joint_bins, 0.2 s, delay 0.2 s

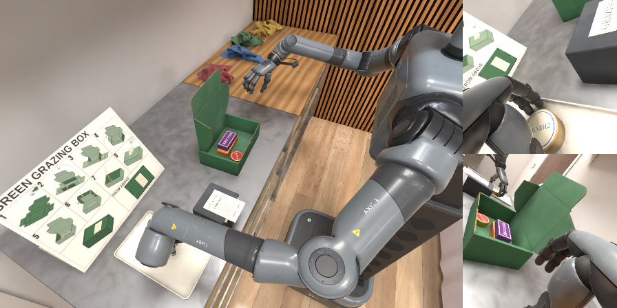R joints 16 49 -10 99 93 -62 -49, 584 -237 935, 17 30 -94, 44 83 34, 62, tips 17 8 123, 27 86 125, 6 86 124, -16 86 121. L joints 20 64 -24 72 97 -54 -54, 569 476 827, 0 1 -100, -75 66 0, 76, tips 17 0 123, 28 -93 125, 6 -93 125, -13 -40 67. Torso joints 694. Base. Camera 259 657 1555, 30 -59 -75, -89 -45 -1

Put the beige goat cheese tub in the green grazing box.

128 128 128 128 128 128 128 164 128 128 128 128 128 128 128 128 128 128 128 128 128 128 128 128 128 128 128 157 128 125 128 128 131 128 128 130 128 128 128 128 128 128 128 128
